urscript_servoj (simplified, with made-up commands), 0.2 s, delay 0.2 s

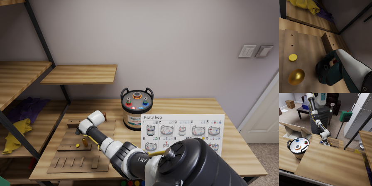R joints 32 11 52 8 -47 1, 600 -345 28, 0 0 -100, 99 -13 0, 52, tips 15 11 124, 24 78 125, 6 78 125, -9 40 61, -21 39 55. Torso joints 436. Base. Head -56 38. Camera 41 -76 772, 44 -65 -62, -83 -56 0
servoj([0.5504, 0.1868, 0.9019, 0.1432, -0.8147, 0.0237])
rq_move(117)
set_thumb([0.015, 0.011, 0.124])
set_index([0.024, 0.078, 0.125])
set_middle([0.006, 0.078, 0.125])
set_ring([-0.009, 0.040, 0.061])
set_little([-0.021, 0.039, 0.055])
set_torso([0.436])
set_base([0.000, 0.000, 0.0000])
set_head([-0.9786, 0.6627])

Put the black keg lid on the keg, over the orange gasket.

servoj([0.5073, 0.2093, 1.0639, 0.1634, -0.9344, 0.0291])
rq_move(156)
set_thumb([0.015, 0.021, 0.124])
set_index([0.023, 0.073, 0.125])
set_middle([0.006, 0.074, 0.124])
set_ring([-0.010, 0.040, 0.058])
set_little([-0.021, 0.040, 0.053])
set_base([0.000, 0.000, -0.0001])
